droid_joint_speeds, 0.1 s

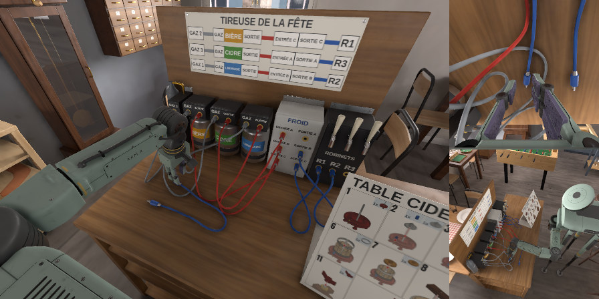R joints -96 99 88 106 -89 -83 -89, 616 369 64, 14 17 -98, -97 22 -10, 30. Torso joints 602. Base. Camera 235 33 563, 72 30 -63, 38 -92 0

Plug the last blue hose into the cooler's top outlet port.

[0.00, -0.15, -0.03, -0.23, -0.24, -0.04, 0.49, 0.75, -0.001, 0.000, 0.000, 0.00]
